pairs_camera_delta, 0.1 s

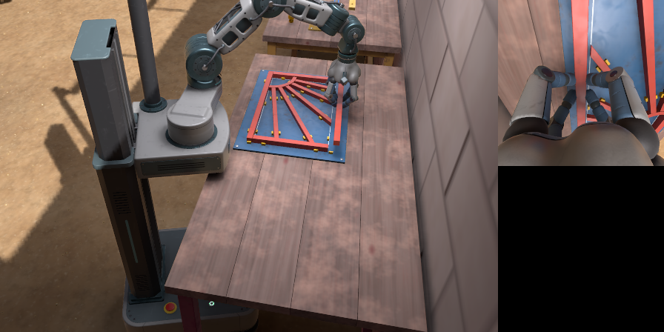R 314 -225 1628, 0 75 66, -56 -55 62, 26, tips 0 -23 154, 22 0 155, 0 22 155, -22 0 155. Base. Camera 980, 0 -75 -66

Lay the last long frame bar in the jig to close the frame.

position x=-3 y=-7 z=+21 rotation rx=+0.2 ry=+0.0 rz=-0.1 grip=-15 thumb thumb_x=+0 thumb_y=+21 thumb_z=-12 index index_x=-36 index_y=-2 index_z=-26 middle middle_x=+0 middle_y=-35 middle_z=-25 ring ring_x=+34 ring_y=-2 ring_z=-24 | base forward=+0 left=+0 turn_left=+0.0
